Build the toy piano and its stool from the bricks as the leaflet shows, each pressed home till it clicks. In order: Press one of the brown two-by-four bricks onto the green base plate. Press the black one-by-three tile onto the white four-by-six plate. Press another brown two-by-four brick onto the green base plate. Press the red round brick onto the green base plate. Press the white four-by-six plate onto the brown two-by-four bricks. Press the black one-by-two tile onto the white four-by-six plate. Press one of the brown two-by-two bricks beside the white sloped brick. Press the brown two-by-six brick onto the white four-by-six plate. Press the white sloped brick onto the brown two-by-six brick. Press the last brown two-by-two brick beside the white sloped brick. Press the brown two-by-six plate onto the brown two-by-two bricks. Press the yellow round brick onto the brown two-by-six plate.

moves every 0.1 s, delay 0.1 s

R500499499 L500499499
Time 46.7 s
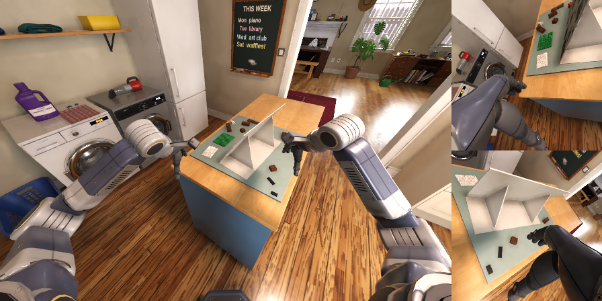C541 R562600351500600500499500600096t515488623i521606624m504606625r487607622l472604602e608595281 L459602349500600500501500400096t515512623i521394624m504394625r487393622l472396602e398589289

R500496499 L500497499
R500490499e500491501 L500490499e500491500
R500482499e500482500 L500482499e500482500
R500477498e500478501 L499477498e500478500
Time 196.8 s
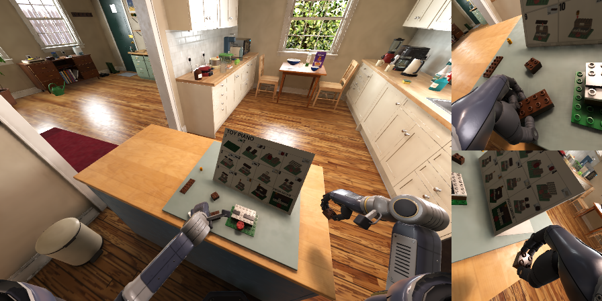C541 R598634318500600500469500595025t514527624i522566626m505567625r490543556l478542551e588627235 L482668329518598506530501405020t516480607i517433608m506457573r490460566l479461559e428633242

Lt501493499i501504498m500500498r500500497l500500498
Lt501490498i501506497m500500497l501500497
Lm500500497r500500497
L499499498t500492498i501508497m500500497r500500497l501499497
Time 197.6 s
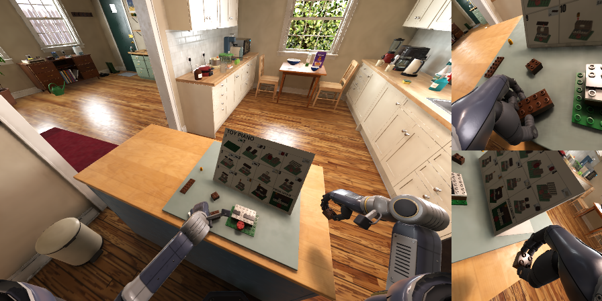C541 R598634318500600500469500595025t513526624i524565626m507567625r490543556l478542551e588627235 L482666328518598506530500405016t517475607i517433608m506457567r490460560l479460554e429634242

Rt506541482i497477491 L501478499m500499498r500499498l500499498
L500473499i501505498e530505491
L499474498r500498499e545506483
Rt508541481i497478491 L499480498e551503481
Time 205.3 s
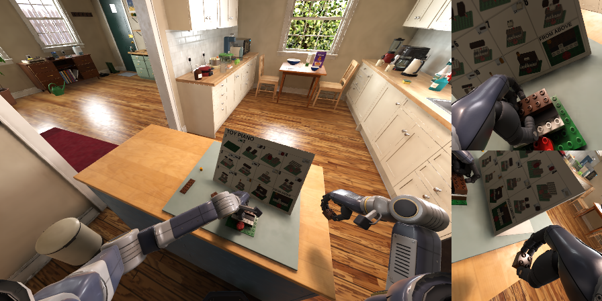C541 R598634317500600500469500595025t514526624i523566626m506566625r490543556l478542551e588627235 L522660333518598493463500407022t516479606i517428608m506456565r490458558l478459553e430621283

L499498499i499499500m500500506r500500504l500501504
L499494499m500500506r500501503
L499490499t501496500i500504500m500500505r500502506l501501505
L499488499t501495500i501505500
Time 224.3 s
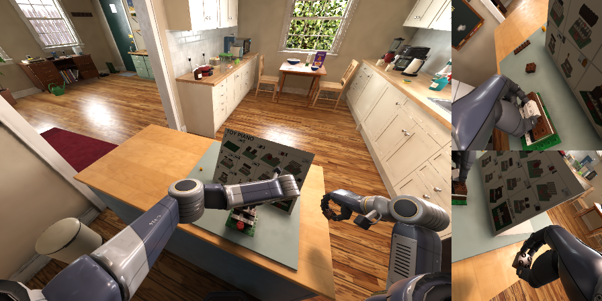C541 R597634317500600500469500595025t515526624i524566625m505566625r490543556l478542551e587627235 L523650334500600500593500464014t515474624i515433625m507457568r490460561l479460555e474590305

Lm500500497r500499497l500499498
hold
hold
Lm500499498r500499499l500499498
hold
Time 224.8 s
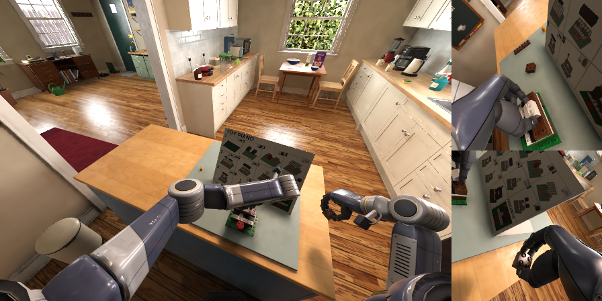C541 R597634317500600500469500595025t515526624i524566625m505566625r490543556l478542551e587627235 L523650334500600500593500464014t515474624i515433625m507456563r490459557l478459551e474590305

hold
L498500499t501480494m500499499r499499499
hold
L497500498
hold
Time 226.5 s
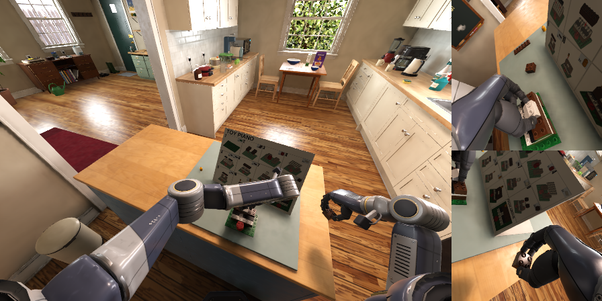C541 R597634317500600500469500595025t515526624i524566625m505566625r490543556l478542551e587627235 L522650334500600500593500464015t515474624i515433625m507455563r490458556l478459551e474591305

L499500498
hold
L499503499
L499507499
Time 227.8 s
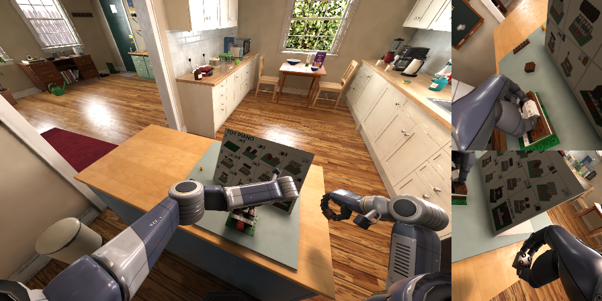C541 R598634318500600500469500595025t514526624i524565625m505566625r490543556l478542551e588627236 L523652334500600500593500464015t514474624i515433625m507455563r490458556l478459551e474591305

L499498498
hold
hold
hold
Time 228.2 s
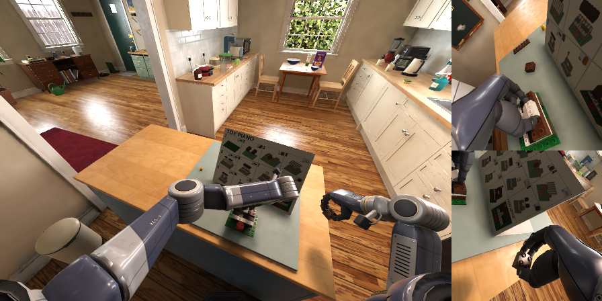C541 R597634317500600500469500595025t514526624i524565625m505566625r490543556l478542551e588627235 L522652333500600500593500464015t514474624i515434625m507455563r490458556l478459551e474591304

hold
Lt502484496i503516496r500499500
Lt501495499i501505499
Lt500501500i500499500r500501500
Lt500502500i500498500r500501500
Lt500503500i500497500
L499499499t500504500i500496500
Lt500504500i500495500m500501505r500500503l500500503
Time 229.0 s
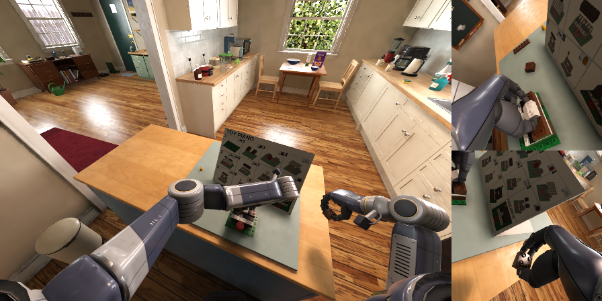C541 R597634317500600500469500595025t514526624i524565625m505566625r490543556l478542551e587627235 L522652333500600500593500464020t514477624i515430625m507455563r490458556l478459551e474591305

Lm500502507r500501504l500501503
Lm500501508r500501507l501502506
Lm499500506l500501503
Lm499500505r500500504
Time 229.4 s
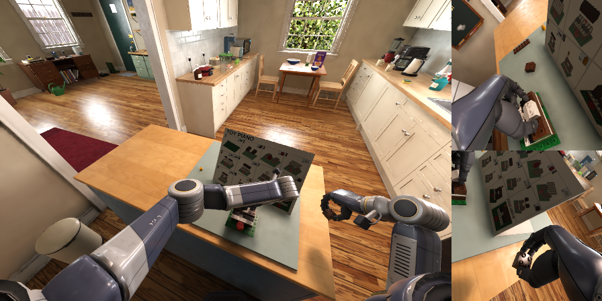C541 R597634317500600500469500595025t514526624i524565625m505566625r490543556l478542551e587627235 L522651333500600500593500464024t514481624i515426625m507456570r490459562l478460555e474591305

Lr500500502l500500502
L499497499r500500502
L498486499
R497500499500501500500 L494475499500501500500l501500501
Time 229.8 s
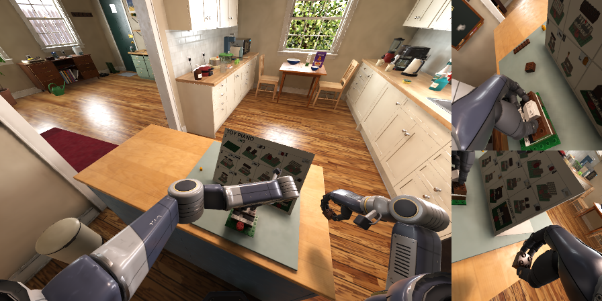C541 R597634317500600500469500595025t514526624i524565625m505566625r490543556l478542551e587627235 L522650333500600500593500464025t514481624i515426625m506457574r490459565l478460558e473590305

R485501501500504500500 L481477499500507500500l501500501e476489513
R471502504500508500500 L466485499500513500500e458488517
R458503506500512500500 L454491499500516500500l500500501e446490515
R451504507500515500500 L449495498499518500500e441493509
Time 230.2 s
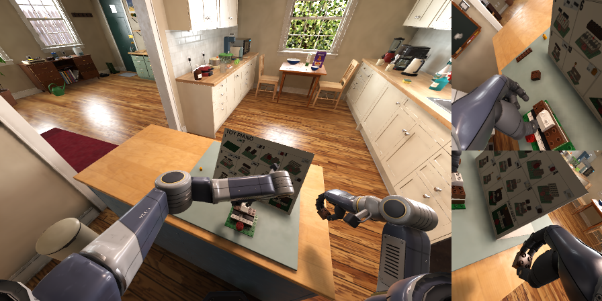C541 R589635319500600500478500597025t514526624i524565625m505566625r490543556l478542551e579631236 L512642334500600501588500452025t514481624i515426625m506457574r490459566l479460559e456585311

R450504508500515500500 L448496498499519501500e439493503
R451503508500515499500 L449496497500519501500e438492497
R451504507500515499500 L450496497500518500500e437490491
R451505507500516500500 L450495498500518500500e436486485
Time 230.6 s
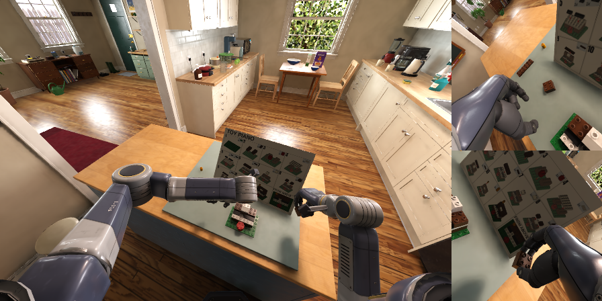C541 R568637323500600500501500600025t514526624i524565625m505566625r490543556l478542551e565635238 L490640333500600500570500429025t514481624i515425625m506457574r490459566l478460559e429581310

R451505507500516500500 L449495498500518500500e436483478
R451505507500515500500 L450496498500518500500e437480471
R454505507500514500500 L453496498500518501500e441479465
R457504507501514500500 L455496498499517501500e448479460
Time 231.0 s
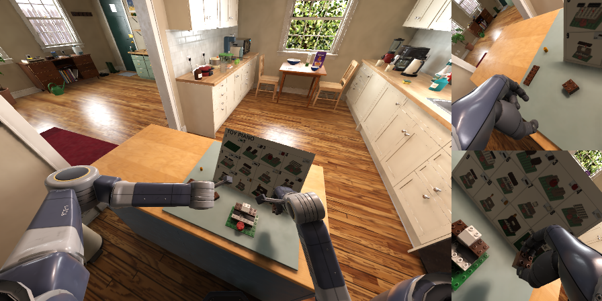C541 R546639326500600499524501597025t514526624i524565625m505566625r490543556l478542551e571634248 L468638333500600500547500412025t514481624i515425625m506457574r490459566l478460559e401573298

R463506507501512501500 L454496498499516500500e450477452
R470511505500509501500 L451496498500517500500e453472444
R481515502500506501500 L450495497500518500500e460468438
R492519499 L450495497500519500500e470468438
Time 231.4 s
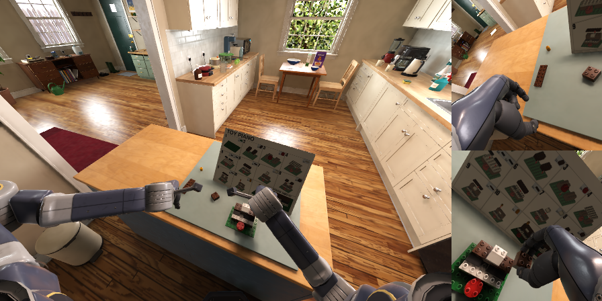C541 R531643329500600500539500592025t514526624i524565625m505566625r490543556l478542551e571632259 L447637332499600500522500403025t514481624i515425625m506457574r490459566l479460559e381561274

R499514498 L451495498500519500500e480464443
R501506498 L451496498500519499500e492458454
L455496499500517499500e500458468
L472496501501511500500e503474485
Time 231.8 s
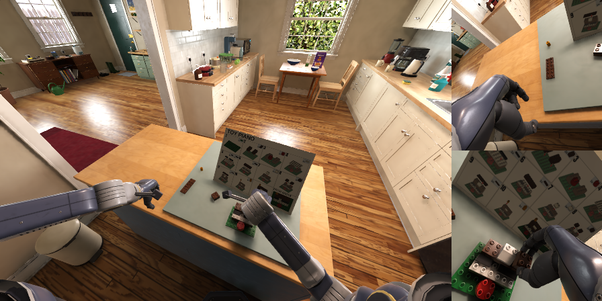C541 R530648330500600500540500592025t514526624i524565625m505566625r490543556l478542551e570633257 L425635332500600499494499400025t514481624i515425625m506457574r490459566l479460559e377544254

L490497501
hold
hold
hold
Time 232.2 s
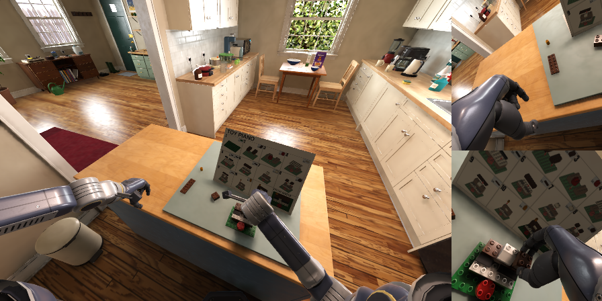C541 R530648329500600500540500592025t514526624i524565625m505566625r490543556l478542551e570633256 L420635332500600500487500401025t514481624i515425625m506457574r490459566l479460559e377541252

hold
hold
R503500500 L503499499
R504500500 L504499499
hold
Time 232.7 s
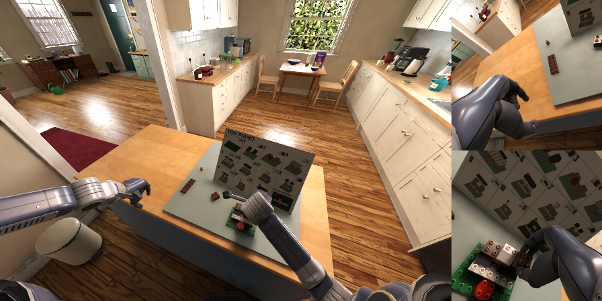C541 R531648330500600500540500592025t514526624i524565625m505566625r490543556l478542551e570633256 L420635332500600500487500401025t514481624i515425625m506457574r490459566l479460559e377541252

R501500498
hold
hold
R501499500501500499500
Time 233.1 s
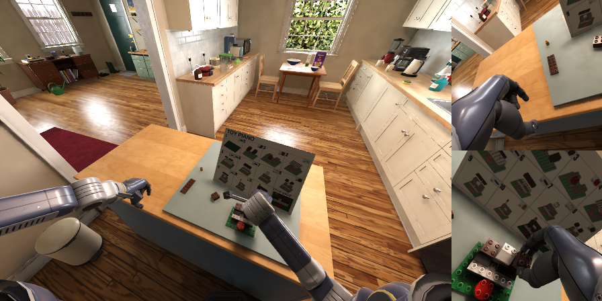C541 R531648329500600500540500592025t514526624i524565625m505566625r490543556l478542551e570633255 L420635332500600500487500401025t514481624i515425625m506457574r490459566l479460559e377542253

hold
hold
R500500499
hold
hold
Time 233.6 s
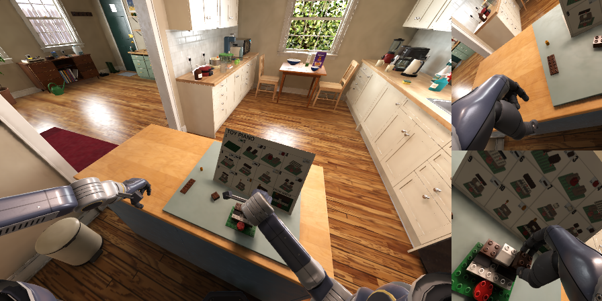C541 R531648330500600501540499592025t514526624i524565625m505566625r490543556l478542551e570633256 L420635332500600500487500401025t514481624i515425625m506457574r490459566l479460559e377542253

R500500499500501500500
R499501500
R499502500
R500502499
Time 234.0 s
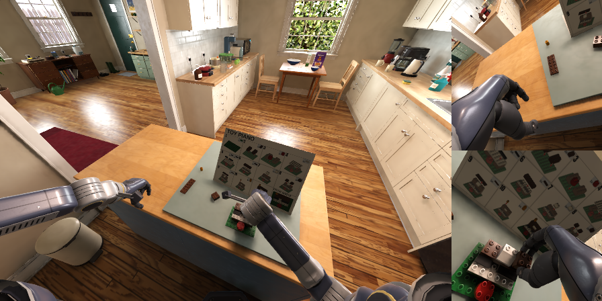C541 R530649330501600501541499591025t514526624i524565625m505566625r490543556l478542551e570633257 L420635332500600500487500401025t514481624i515425625m506457574r490459566l479460559e377542253

R500502498
R501503499
R501503499
hold
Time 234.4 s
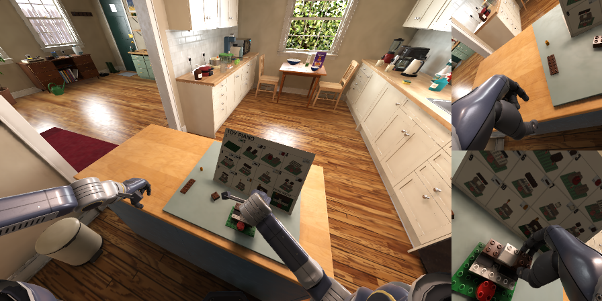C541 R530650330501600500541499591025t514526624i524565625m505566625r490543556l478542551e570633256 L420635332500600500487500401025t514481624i515425625m506457574r490459566l479460559e377542253

R501500499
hold
hold
R501504499i497476491m501480491
R501507499e501500498
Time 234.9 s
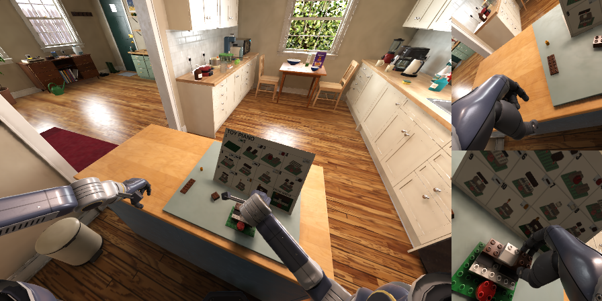C541 R530650330501600501541499591025t514526624i524565625m505566625r490543556l478542551e569633255 L420635332500600500487500401025t514481624i515425625m506457574r490459566l479460559e377542253

R500509499e501500498
R500509499499500501500e498501495
R499510499
R499512499
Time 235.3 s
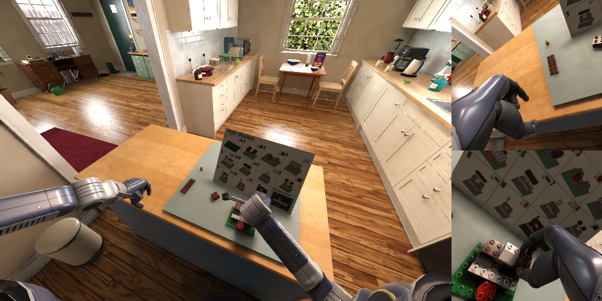C541 R530652331500600501542499591025t515525624i526565625m508566625r490543556l478542551e570634255 L420635333500600500487500401025t514481624i515425625m506457574r490459566l479460559e377542253

R499512499t506543480i495478491m498481491
R499511499
R499508499
R499504499
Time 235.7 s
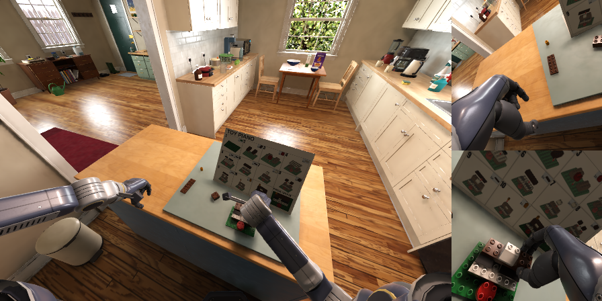C541 R530652331500600501542499591025t515525624i524565625m508566624r490543556l478542551e570634255 L420635333500600500487500401025t514481624i515425625m506457574r490459566l479460559e377542254

R499502499
R499500499
hold
R500500499
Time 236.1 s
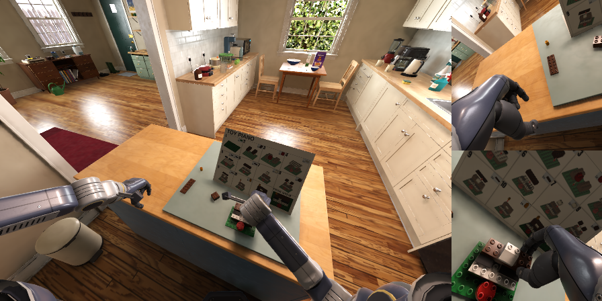C541 R530651330500600500542500591025t515525624i524565625m508566624r490543556l478542551e570633255 L420635332500600500487500401025t514481624i515425625m506457574r490459566l479460559e377542253

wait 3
Rt503528491i498486496m498488496
Rt500505499i500498499m500498499
Rt500499500i500501500m500501500
Rt500498500i500502500m501502500
Rt500497500i500503500m500503500
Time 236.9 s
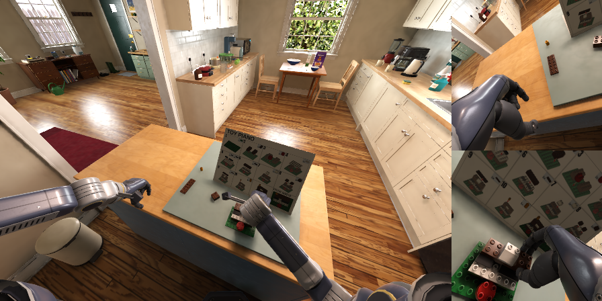C541 R530651330500600500541500591030t514523625i524567625m508568625r490543556l478542551e570633255 L420635332500600500487500401025t514481624i515425625m506457574r490459566l479460559e377542253

Rt500494500i500506500m500506500r500499501l500499501
Ri499507500m499508500r500499502l501498503
Rt501497500m499504500r500498506l500498505
Rt501500500r500499504l500499503
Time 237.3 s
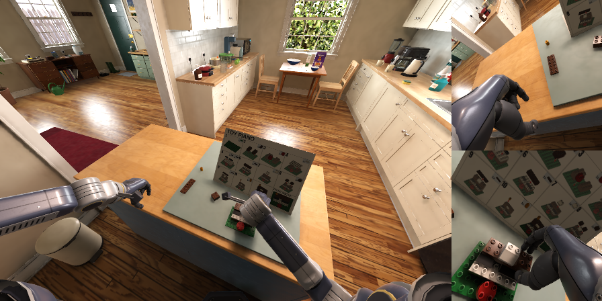C541 R530651330500600500541500591042t514518625i524574625m507575625r490542558l479540554e570633255 L420635332500600500487500401025t514481624i515425625m506457574r490459566l479460559e377542253

Rr500499506l500500502
R500494499t500501500r500499505l501500502
R500482499
R496476502500497500500t500498500i500502500m500502500
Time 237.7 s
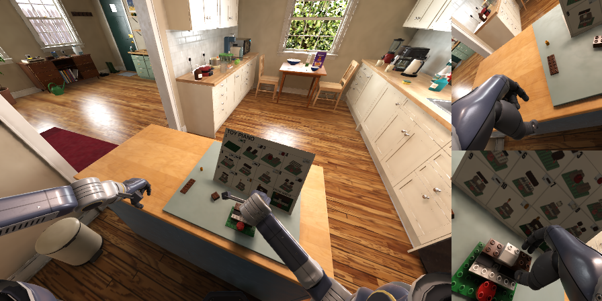C541 R530649330500600500541500591041t515519625i524575626m507575625r490540565l479539556e570633256 L420635332500600500487500401025t514481624i515425625m506457574r490459566l479460559e377542253

R488482507500491500500r500500501l500500502
R482490511500486500500
R477496514500484500500l500500502
R474499515500482500500e504489524
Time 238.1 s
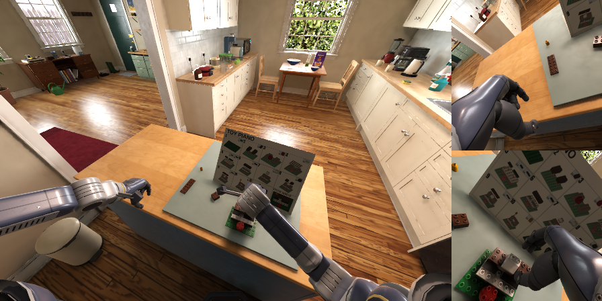C541 R522643335500600500524500597045t515517625i524577626m507577625r490540566l479539559e572629269 L420635332500600500487500401025t514481624i515425625m506457574r490459566l479460559e377542252

R473499516500481500500
R473499516500482501500
R473500516501482501500
R474500516501481501500
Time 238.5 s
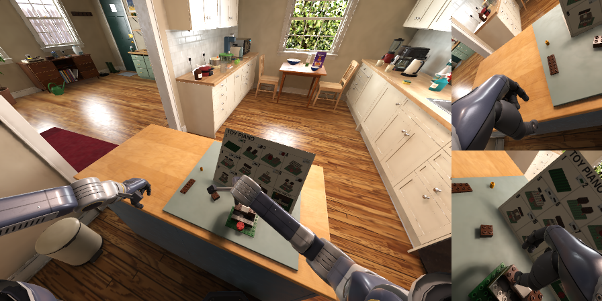C541 R509643342501600500496500600045t515517625i524577626m507577625r490540566l479539559e572624279 L420635332500600500487500401025t514481624i515425625m506457574r490459566l479460559e377542252

R475502515500481501500
R476505514500482501500
R476508514501482501500
R478511513501481501500e499490514
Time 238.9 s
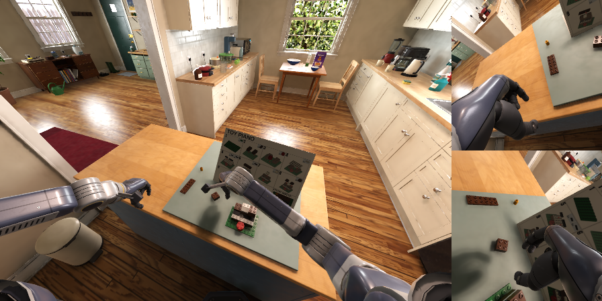C541 R498645349500600500468500595045t515517625i524577626m507577625r490540566l479539559e571619286 L420635332500600500487500401025t514481624i515425625m506457574r490459566l479460559e377542252

R480515512501481500500
R483517511501483500500
R487516508500486501500
R492512505500491501500
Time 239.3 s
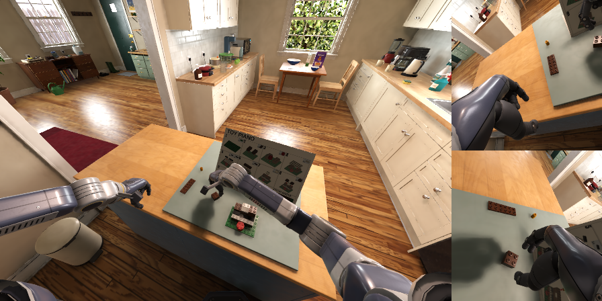C541 R490651354501600500445501583045t515517625i524577626m507577625r490540566l479539559e569615291 L420634332500600500487500401025t514481624i515425625m506457574r490459566l479460559e377541252

R497506502501496501500
hold
hold
hold
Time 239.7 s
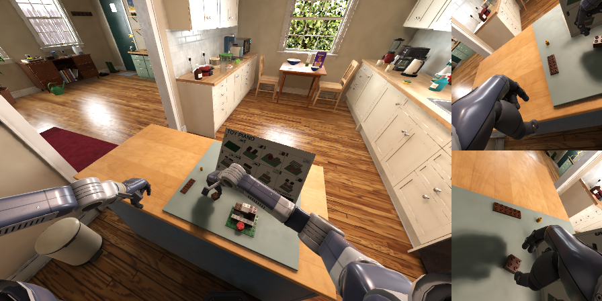C541 R489653355500600501442500581045t515517625i524577626m507577625r490540566l479539559e569615291 L420634332500600500487500401025t514481624i515425625m506457574r490459566l479460559e377541252

R501508499
R500516498499501500500
R500517498
R501515499
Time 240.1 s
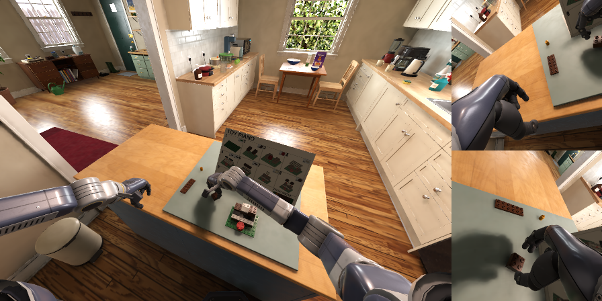C541 R488658355500600499442501582045t515517625i524577626m507577625r490540566l479539559e568617290 L420634332500600500487500401025t514481624i515425625m506457574r490459566l479460559e377541252

R501514499
R501512498
R501507499
hold
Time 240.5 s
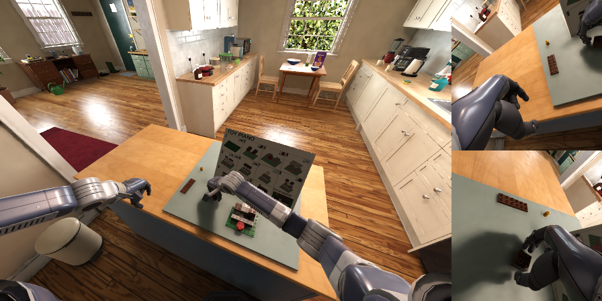C541 R488664355500600500442500582045t515517625i524577626m507577625r490540566l479539559e568618288 L420634332500600500487500401025t514481624i515425625m506457574r490459566l479460559e377541252

hold
Rt500505500i500496500m499496500
Rt500506500i500495500
Ri500495500m500496500
Rt500505500i500495500m500496500
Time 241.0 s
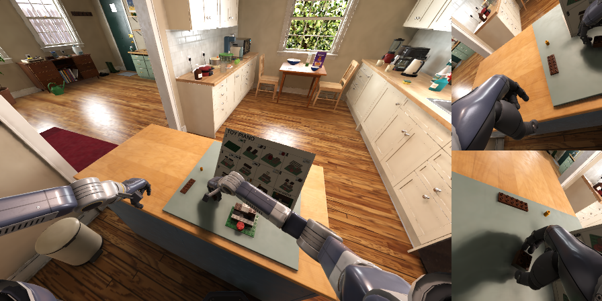C541 R488664355500600500442500582037t515521625i524573626m506573625r490540566l479539559e568618288 L420634332500600500487500401025t514481624i515425625m506457574r490459566l479460559e377541252

Rt500504500i500495500m500496500
Rt500504500i500495500m500496500
Rt500505500i500494500m500496501
Rt500500499i500500499m500496501
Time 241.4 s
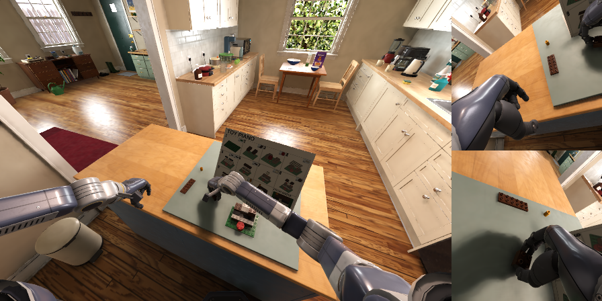C541 R488664355500600500442500582029t515524625i524568626m506569625r490540566l479539559e568618288 L420634332500600500487500401025t514481624i515425625m506457574r490459566l479460559e377541252

Rt501516496i499492498m500494498r500500499l500500499
Rt503532488i498485495m499487494r500500497l500500497
R501498499t505543480i497478492m499482490l501500497
R501489499t505541481m499481491r500500497
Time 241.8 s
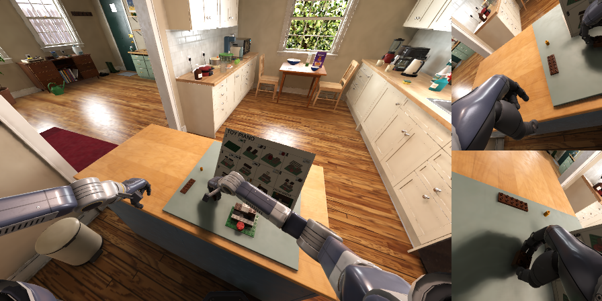C541 R488664355500600500442500582026t515527624i524567625m506568625r490540564l479539558e568618288 L420634332500600500487500401025t514481624i515425625m506457574r490459566l479460559e377542252

R501478499t505541481i497477492r500500497l501501498e503492508
R501471499l500500498
R501471499r500500497l500500498
R501482499m500481491r500500497l500500498
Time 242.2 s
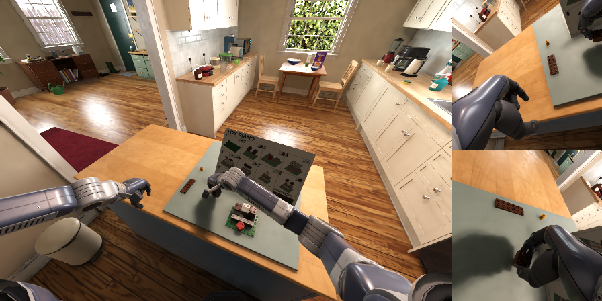C541 R489654355500600500442500582025t515527624i523567625m506567625r490540561l479540555e569615291 L420635332500600500487500401025t514481624i515425625m506457574r490459566l479460559e377542252

hold
Rr500501498l500501498
hold
R501499499500501500500
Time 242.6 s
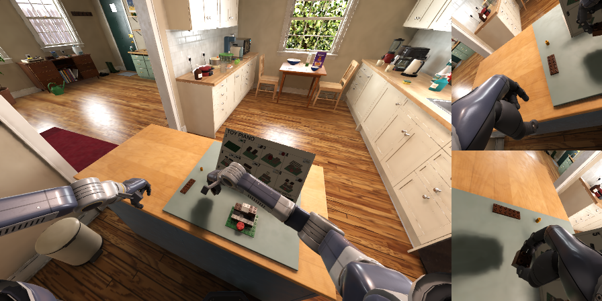C541 R488652355500600500442500582025t515527624i523567625m507567625r490540558l479540553e569615292 L420635332500600500487500401025t514481624i515425625m506457574r490459566l479460559e377542252

R505497496500505500500r499501498l500501499
R510495492500510500500
R514494489500514500500
R517493488500517500500r500502499
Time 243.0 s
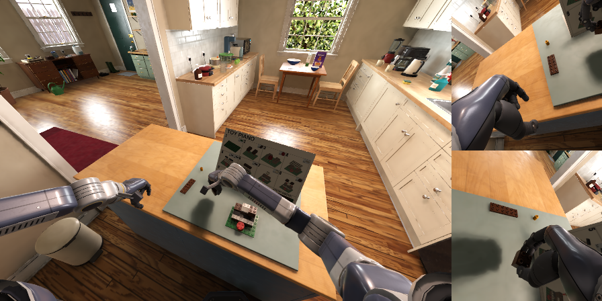C541 R491650353500600499451500587025t515527624i523567625m507567625r490541556l478541551e570617289 L420635332500600500487500401025t514481624i515425625m506457574r490459566l479460559e377542252

R518493487500518500500
R517494487500518500500
R517494487500518500500e500505493
R517493487500518499500
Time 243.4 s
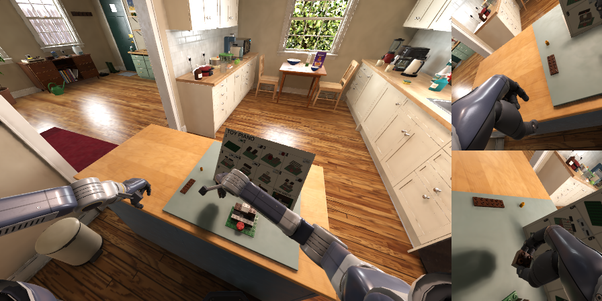C541 R498647348499600500477500597025t515527624i523567625m507567625r490543556l478542551e570621284 L420635332500600500487500401025t514481624i515425625m506457574r490459566l479460559e377542252

R517493488500518499500
R516493487500518500500
R516493487500518500500
R517494487500518499500
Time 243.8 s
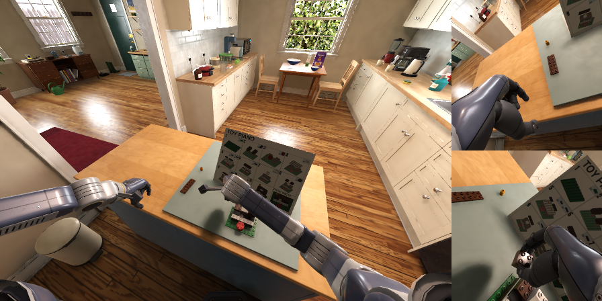C541 R505645343499600500501500600025t515527624i523567625m507567625r490543556l478542551e569623281 L420635332500600500487500401025t514481624i515425625m506457574r490459566l479460559e377542252

R517494487500518499500
R516495488499518500500
R514499490499515500500
R511504492500512499500e499502497
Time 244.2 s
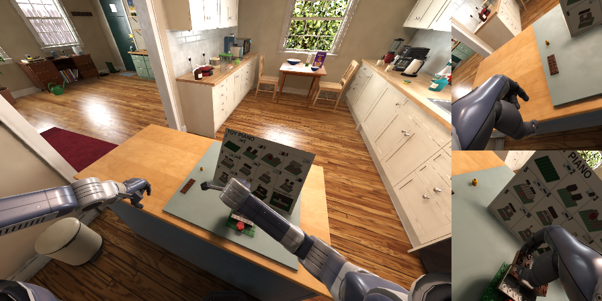C541 R512642338499600500532500595025t515527624i523567625m507567625r490543556l478542551e567625278 L420635332500600500487500401025t514481624i515425625m506457574r490459566l479460559e377542252

R507513494500507499500e501503494
R503518497
R501513498
hold
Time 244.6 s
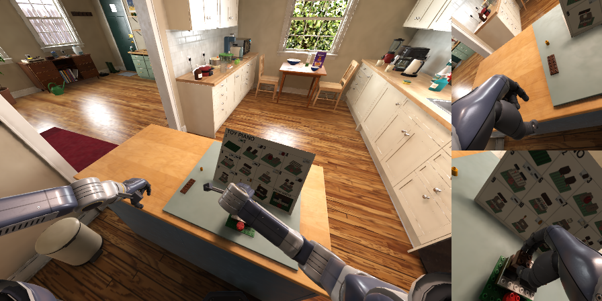C541 R514648336500600500540500592025t515527624i523567625m507567625r490543556l478542551e567627275 L420635332500600500487500401025t514481624i515425625m506457574r490459566l479460559e377542252

hold
hold
R503501499
R504502499
R503502499500499501500
